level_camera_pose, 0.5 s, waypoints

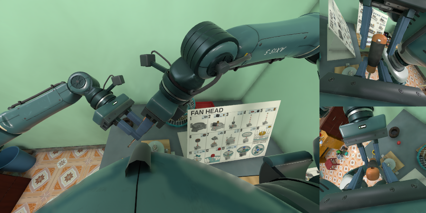R -34 244 160, -50 87 -2, 38 24 89, 52. L -58 286 159, 76 48 -45, -38 -24 -89, 29. Base. Head -8 48. Camera 1371, 0 74 67, 100 0 0
R491561290450587498538524589052 L486572290576548455462476411029 B500500500 E500500

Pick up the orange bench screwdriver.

R489566290450587497538525589052 L485571290576548455462476411000 B500501500
